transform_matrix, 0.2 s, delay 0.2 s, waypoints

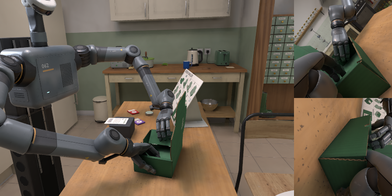R 598 -85 24, 68 -1 -73, 1 100 -1, 3, tips 14 37 122, 24 56 124, 6 57 123, -14 57 121. L 581 125 52, 26 -34 -91, -4 93 -36, 50, tips 17 -16 124, 27 -82 125, 6 -84 124, -15 -78 121. Base. Camera 834 -728 522, -35 89 -30, 93 36 -3
right matrix: -0.735 0.011 0.678 0.598 0.001 1.000 -0.015 -0.085 -0.678 -0.010 -0.735 0.024; gripper: 0.003; thumb: 0.014 0.037 0.122; index: 0.024 0.056 0.124; middle: 0.006 0.057 0.123; ring: -0.014 0.057 0.121
left matrix: -0.966 -0.037 0.255 0.581 -0.124 0.934 -0.335 0.125 -0.226 -0.356 -0.907 0.052; gripper: 0.050; thumb: 0.017 -0.016 0.124; index: 0.027 -0.082 0.125; middle: 0.006 -0.084 0.124; ring: -0.015 -0.078 0.121
base: 0.000 0.000 0.000

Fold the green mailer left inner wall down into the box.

right matrix: -0.712 -0.004 0.702 0.601 0.001 1.000 0.006 -0.088 -0.702 0.005 -0.712 0.017; gripper: 0.001; thumb: 0.022 0.074 0.101; index: 0.022 0.035 0.113; middle: 0.006 0.048 0.119; ring: -0.014 0.053 0.119
left matrix: -0.895 -0.039 0.445 0.591 -0.127 0.978 -0.168 0.129 -0.429 -0.207 -0.879 0.038; gripper: 0.039; thumb: 0.017 -0.022 0.123; index: 0.027 -0.076 0.125; middle: 0.006 -0.080 0.124; ring: -0.015 -0.076 0.120
